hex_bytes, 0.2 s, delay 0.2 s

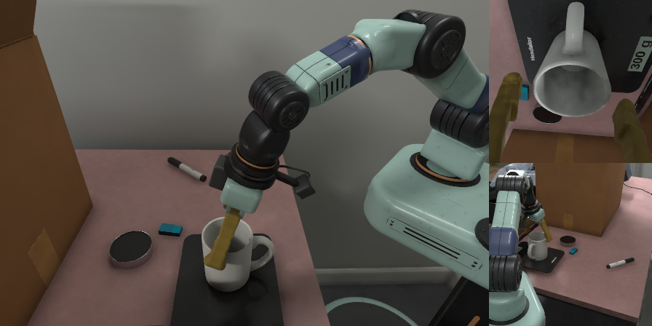R -19 342 327, -27 96 5, -18 0 -98, 100. Camera 464, 2 55 83, 100 -3 0

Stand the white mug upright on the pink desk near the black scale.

83F7FE8C7800800800000
